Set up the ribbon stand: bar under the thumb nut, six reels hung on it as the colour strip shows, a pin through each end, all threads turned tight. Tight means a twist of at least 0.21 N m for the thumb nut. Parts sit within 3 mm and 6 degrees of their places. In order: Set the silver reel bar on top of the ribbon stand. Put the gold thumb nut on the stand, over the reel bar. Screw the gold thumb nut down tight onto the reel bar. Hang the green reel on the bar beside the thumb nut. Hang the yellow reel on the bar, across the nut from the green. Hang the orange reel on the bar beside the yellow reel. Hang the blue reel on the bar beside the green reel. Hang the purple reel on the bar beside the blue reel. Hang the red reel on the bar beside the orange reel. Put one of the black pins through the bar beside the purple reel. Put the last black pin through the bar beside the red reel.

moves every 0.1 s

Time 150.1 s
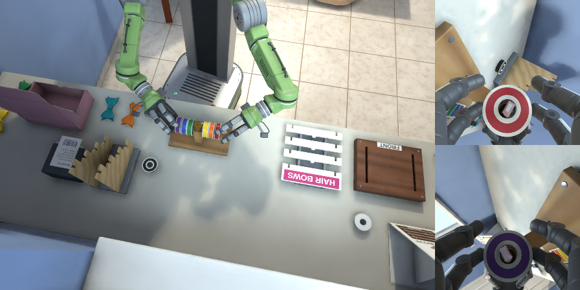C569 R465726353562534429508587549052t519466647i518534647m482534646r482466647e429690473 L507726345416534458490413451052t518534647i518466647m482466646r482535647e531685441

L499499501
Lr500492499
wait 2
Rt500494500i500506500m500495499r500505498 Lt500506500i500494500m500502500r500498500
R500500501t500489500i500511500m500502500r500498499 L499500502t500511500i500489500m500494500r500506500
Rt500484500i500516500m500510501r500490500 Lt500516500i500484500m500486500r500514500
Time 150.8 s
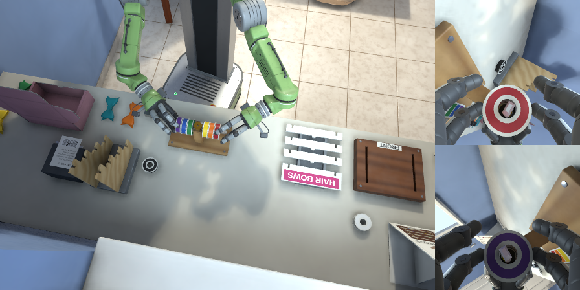C569 R465727353562534429508587549061t519461647i518538647m482535646r482465646e429690473 L507726345416534458490413451062t518539647i518462647m482464647r482536647e531685441

Rt500487500i500513500m500514501r500486501 Li500487500m500483500r500517500
Rm500514500r500486501 Lt500507500m500487500r500512500
Ri500504500r500490500 Lm500494500
hold
R498499502t500503500i500500499m500500499r500500499 L500499501t500496500i500504500m500505500r500496500
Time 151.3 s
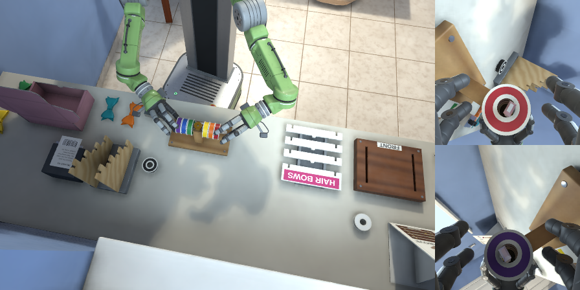C569 R465727353562534429508587549087t519448647i518551647m482550647r482449647e429690473 L507727345416534458490413451086t518551647i518449647m482449647r482551647e531686441

R496499502t500507500i500494500m500493500r500507500 L502499500t500493500i500505500m500506500r500495500
R493499503500500501500t500504500i500499500m500498500r500502500 L506498500t500497500i500501500m500501500r500499500
R490498504499499503500t500501499i500498500m500498500r500502500 L511496500499500499500i500501500m500501500r500499500
R486497507496498507500t500504500i500493500m500493500r500507500 L516492501496502497500t500497500i500507500m500507500r500493500
R482496510492495513500t500497500i500499500m500499500r500501500 L521484502492504494500t500503500i500500499m500501500r500500499
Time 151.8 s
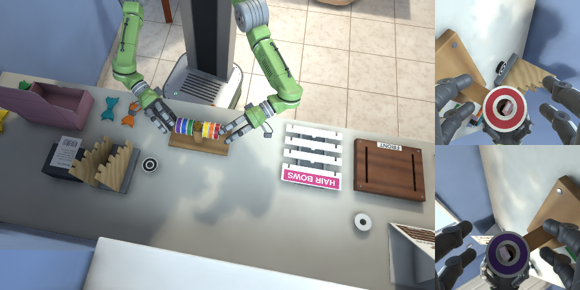C569 R461726354561535429503588547078t519453646i518547647m482546646r482454646e428690475 L511725345416534458488412453077t518547647i518453647m482453647r482547647e533685439

R480496515488492521500t500503500i500493500m500494500r500506500 L521474502487506490500t500497500i500507500m500507500r500493500
R479495517483488530500t500499500i500502500m500503500r500497500 L516464501482509485500t500501500i500498500m500497500r500502500
R480498520480485535500 L505459498478512482500
R480501521479483538500 L490457493476513481500
R480505522479482539500 L475460488476513481500i500498500r500502500
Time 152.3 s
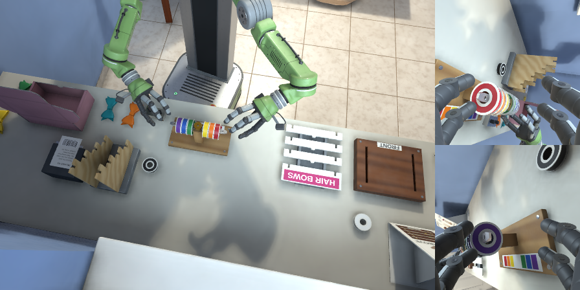C569 R451726363555546430448584515076t519454647i518546647m482546647r482454647e427692483 L516708343419542459459410488076t518546647i518454647m482454647r482546647e534680439

R480507522480481540500 L462465484476513482500
R481508524481479539500 L455471481477513483500
R481508526482478539500 L450476479478512484500
R483508526484480536500 L448480478478512485500
R485507524487482531500 L447484478477512485500
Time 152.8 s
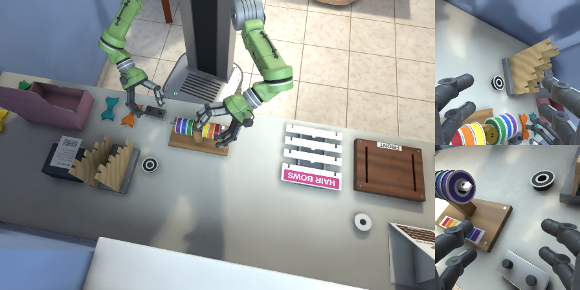C569 R441730374544557431411534471077t519454647i518546647m482546646r482454647e428696495 L496695334423549459438428530077t518546647i518454647m482453647r482546647e527679433

R488505519490486524500 L447486477476512485500
R491503513494490516500 L446489478475513484500
R495502508497494509500 L446491480475512483500
L446492483475511483500
L449491486477510485500
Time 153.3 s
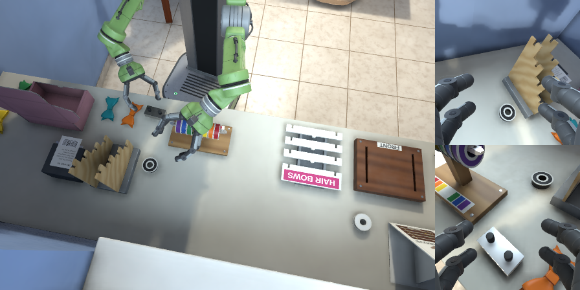C569 R437732382538562431413500451077t519454647i518546647m482546646r482454647e428697500 L465689322428552453435474571077t518546647i518454647m482453647r482546647e517679425

L455492490481508489500
L465493494486506492500
L477496497491503495500
L487497499
L495499501499500499500
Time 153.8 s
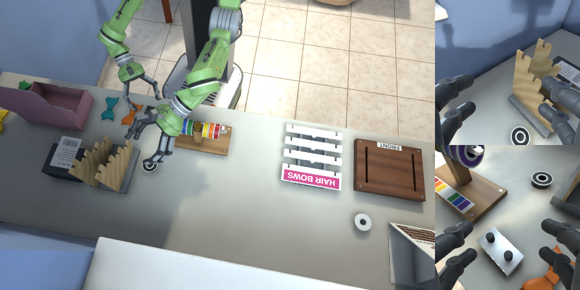C569 R437732382538562431413500452077t519454647i518546647m482546646r482454647e428697500 L449686318430550449440499580077t518546647i518454647m482453647r482546647e510678422

R500499501
hold
L500500501
hold
hold
L501500501
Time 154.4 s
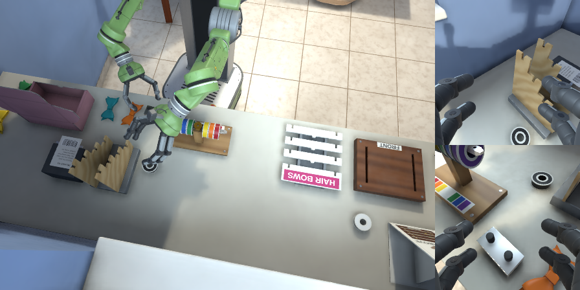C569 R436732382538562431412500452077t519454647i518546647m482546646r482454647e428697500 L449686318431551449440500580077t518546647i518454647m482453647r482546647e509678422

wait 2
L500499501
hold
Rt500502500i500498500m500498500r500502500
R500500501t500508500i500492500m500492500r500508500
R500501501t500512500i500488500m500488500r500512500 L500499501
R501502500t500512500i500488500m500488500r500512500
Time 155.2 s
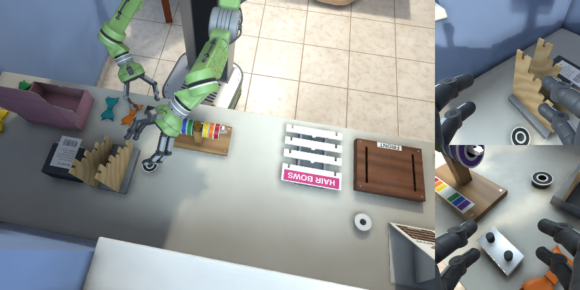C569 R436732382538562431413500452064t519461647i518540647m482540647r482460647e428697500 L449686318431551449440500580077t518546647i518454647m482453647r482546647e509678422

R501503500t500512500i500488500m500488500r500512500
R501504499t500512500i500488500m500488500r500512500
R501505499t500512500i500488500m500488500r500512500
R501505499t500513500i500488500m500488500r500512500
R501505500499500500500t500511500i500488500m500488500r500512500
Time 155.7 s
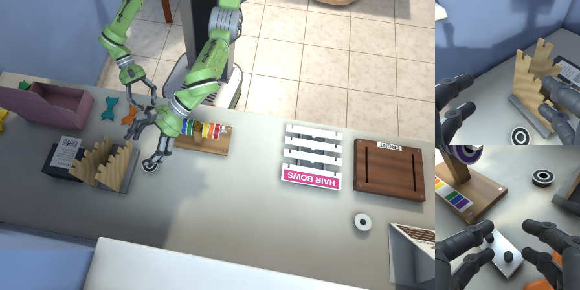C569 R437735381538562431413500452028t519479647i518523647m482523647r482477647e428698500 L449686318431551449440500580077t518546647i518454647m482453647r482546647e509678422

R501505500t500506500i500495500m500495500r500505500
R501507500t500504500i500494500m500495500r500505500
R500509500t500503499i500496499m500497499r500503499
R500511500t500506498i500491497m500491497r500509497
R500510500t500501500i500499500m500499500r500501500
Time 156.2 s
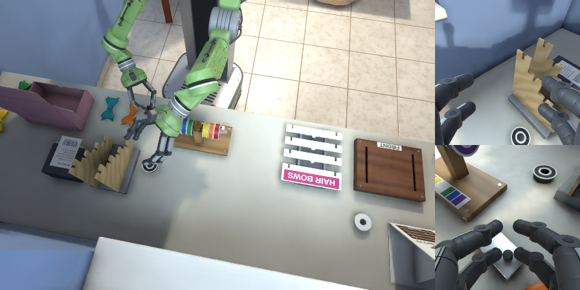C569 R437739380538562431413500452008t519489646i518513646m482514646r482487646e428699499 L449686318431551449440500580077t518546647i518454647m482453647r482546647e509678422

R500508501t500503499i500496499m500496499r500504499
R500506502t500497501i500502502m500501502r500499502
Ri500501501
hold
Rr500501500
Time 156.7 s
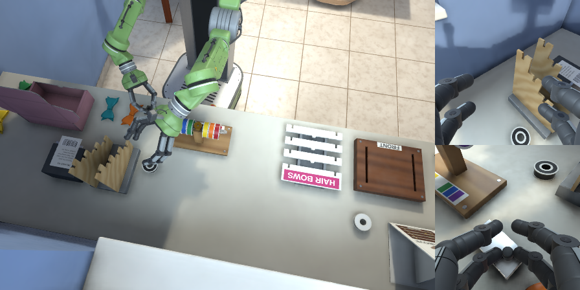C569 R437742380538562431413500452009t519488646i518512647m482514647r482486647e428700499 L449686318431551449440500580077t518546647i518454647m482453647r482546647e509678422

Rr500502500
Rm500498499r500502499
hold
R500498501r500502499
R500496501
R500492501
R500488501m500498499r500503499
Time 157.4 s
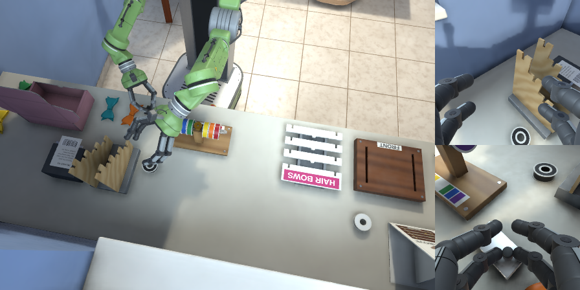C569 R437739380538561431413500452009t519487647i518513647m482514647r482486647e428699499 L449686318431551449440500580077t518546647i518454647m482453647r482546647e509678422

R497484498
R492480494
R481476488
R471474483500499501500
R459471480499498502500m500497499r500503498
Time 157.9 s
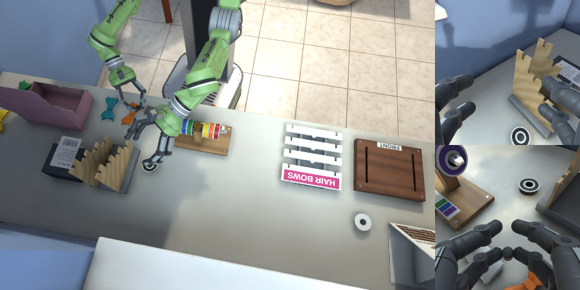C569 R428728374538562431413499451009t519487647i518513647m482514647r482486647e426696493 L449686318431550449440500580077t518546647i518454647m482453647r482546647e509678422

R450469481499498502500
R445469490499497502500
R444469500499497502500r500503499
R445472514500496502500
R447474526500495502500
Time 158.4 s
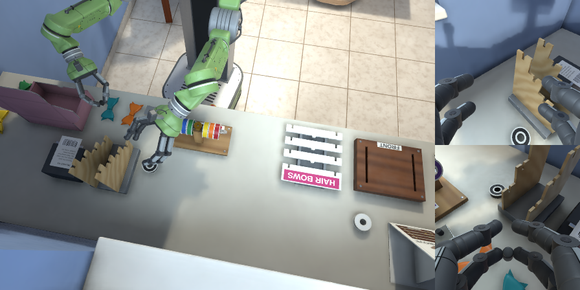C569 R400713374541562433416496445009t519487647i518513647m482514647r482487646e415689481 L449686318431551449440500580077t518546647i518454647m482453647r482546647e510678422

R450478536500495501500
R453482542500494500500m500496499
R454487546501494499500
R454490545502494498500r500503500
R457494540502494497500
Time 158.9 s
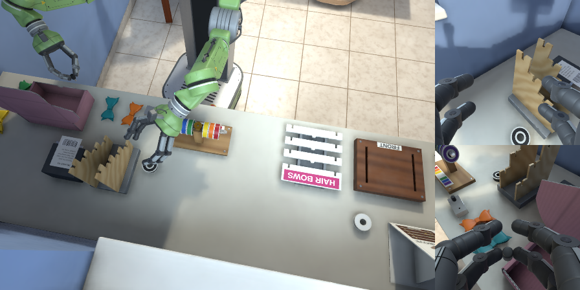C569 R375705396548562438422497437009t519487647i518513647m482513647r482486647e404683484 L449686318431550449440500580077t518546647i518454647m482453647r482546647e510678422

R464498533502495497500
R474500524502496498500r500504499
R484501515
R494500507
R500500503
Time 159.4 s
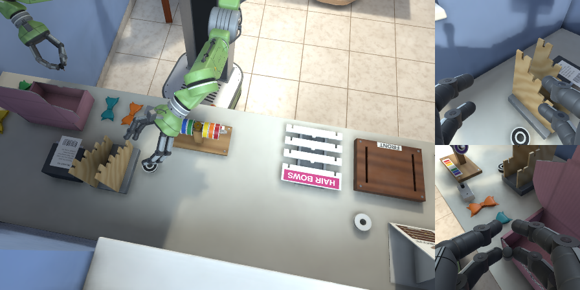C569 R365706405553561441425500434009t519487647i518513647m482513647r482486647e396678485 L449686318431551449440500580077t518546647i518454647m482453647r482546647e510678422

Rr500504498
Rm500496498
hold
hold
Rr500505499
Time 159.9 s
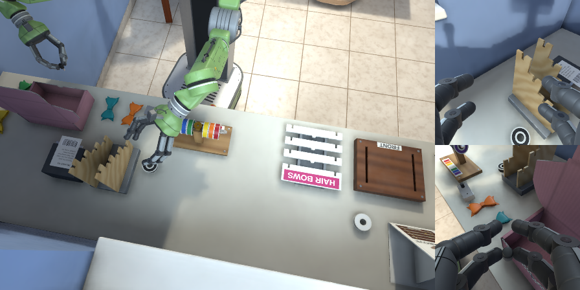C569 R365706405552562441425500434009t519487647i518513647m482513646r482487647e396678485 L449686318431551449440500580077t518546647i518454647m482453647r482546647e509678422

R502499500
hold
hold
Rm500496499
hold
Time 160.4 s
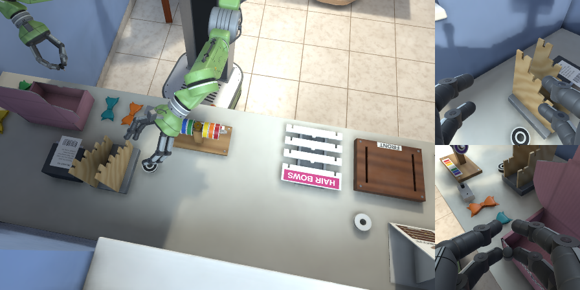C569 R365706405552562441425500434009t519487647i518513647m482513647r482487647e396678485 L449686318431551449440500580077t518546647i518454647m482453647r482546647e509678422

Rr500504498 B500503504
B498513517
Rr500504498 B496526536
B494538551
B494544558
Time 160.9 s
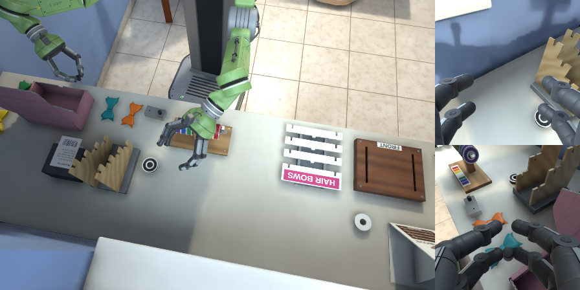C569 R388706390559561447433500426009t519487647i518513647m482514647r482487646e408678475 L480686313437551441432500573077t518546647i518454647m482453647r482546647e526678422

B494542555
Rm500495498 B495532544
B497518525
L489496504499500499500
hold
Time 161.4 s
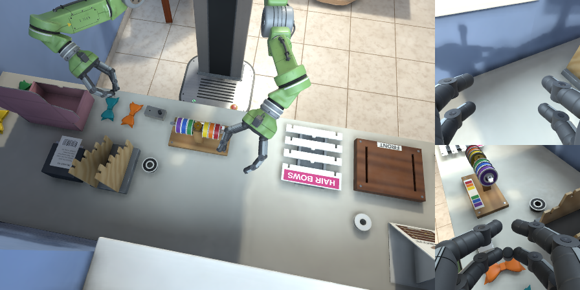C569 R413705378564562454441500419009t519487647i518513647m482513646r482487646e426678462 L513686311443550435425500566077t518546647i518454647m482453647r482546647e550678425

Rm500495499
hold
L508501500
hold
hold
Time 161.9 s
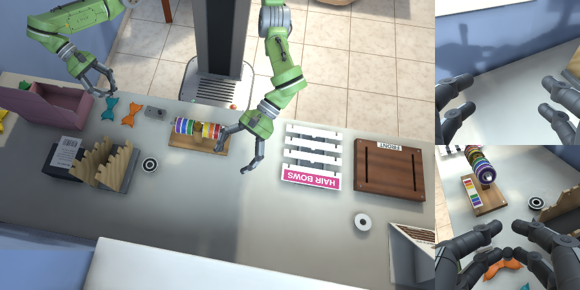C569 R413705377564562454441500419009t519487647i518513647m482513647r482487647e425678462 L513686310443550435424500565077t518546647i518454647m482453647r482546647e549678425

hold
hold
Rm500495498
hold
hold
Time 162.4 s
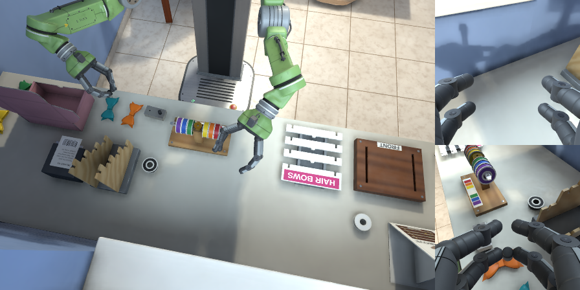C569 R412706378564561454441500419009t519487647i518513647m482513647r482487647e425678462 L512686310443550435424500566077t518546647i518454647m482453647r482546647e549678425

hold
hold
hold
L496500504t500499500i500501500m500501500r500499500
L491502509500501500500t500493500i500507500m500506500r500494500
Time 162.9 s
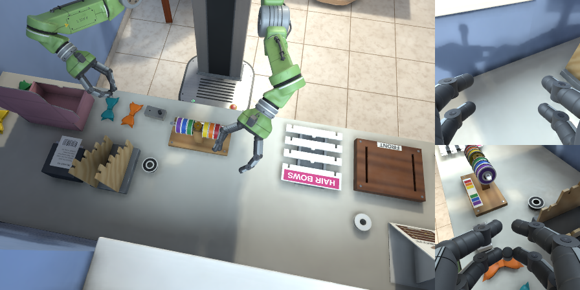C569 R412706378564562454441500419009t519487647i518513647m482513647r482487647e425678462 L511687311443550435425500566076t518546647i518454647m482453647r482546647e549679425

L482505516501503499500t500488500i500512500m500512500r500488500
L474507522501504499500t500489500i500512500m500512500r500488500
L465510530502505498500t500489500i500512500m500512500r500488500
L458513537502506498500t500497499i500505499m500505499r500495499
Rr500505499 L455514541502507498500t500492498i500510498m500510498r500490498
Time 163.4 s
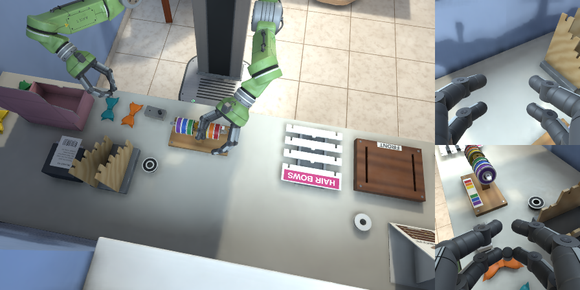C569 R412706378564562454441500419009t519487647i518513647m482513647r482487647e425678462 L494692326440554441430500572047t518532646i518469646m482468646r482531646e545682434

L455515542502508498500t500498500i500502500m500503500r500498500
L457514543502509498500t500496500i500505500m500505500r500495500
L458513545502509499500t500501501i500498501m500499501r500502501
L459513546502509499500
L459513547502510498500
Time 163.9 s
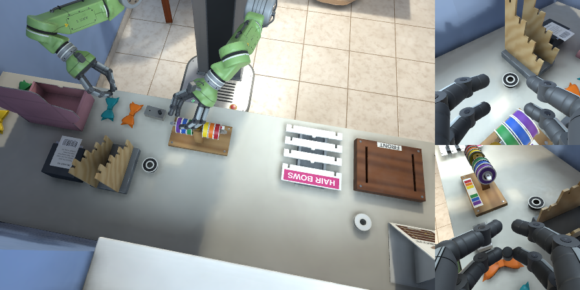C569 R412706378564562454441500419009t519487647i518513647m482513647r482487647e425678462 L472700349434558452442500581042t518529647i518471646m482472646r482529646e541687447

Rr500506498 L460514546502510498500
L461517545502510499500m500499500
Rm500496498 L464524543501511499500
L468530539501511499500
Rr500505497 L474538532501510499500
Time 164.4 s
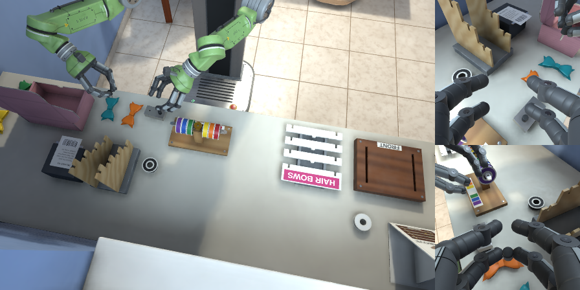C569 R412706378564561454441500419009t519487647i518513647m482513646r482487647e425678462 L452712372428561466457500590042t518529647i518471647m482471647r482530647e539690455

Rr500505497 L480544525501509499500
L487543517500508500500
L493537510500506500500
L497527505500504500500
Rr500505499 L500516502
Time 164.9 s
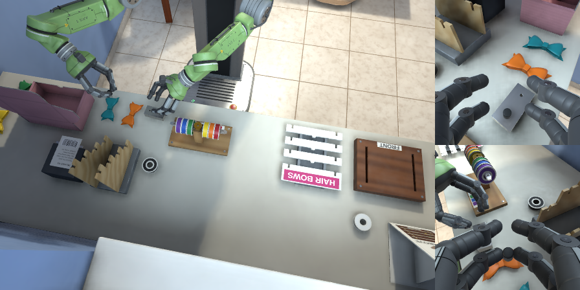C569 R412706378564562454441500419009t519487647i518513647m482513646r482487646e425678462 L447731378426562474467500594042t518529647i518471647m482471647r482530647e539695457

Rm500495498 L501508501
L501501501
hold
Rm500495499
hold
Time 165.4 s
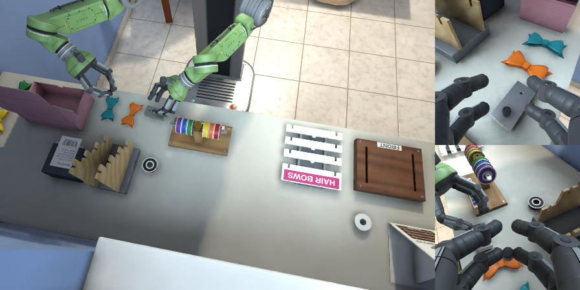C569 R412706378564561454441500419009t519487647i518513647m482513646r482487647e425678462 L447732378426562474467500594042t518529647i518471647m482471647r482530647e539696457

hold
L502499500
Rm500494498 L503498500
hold
hold
hold
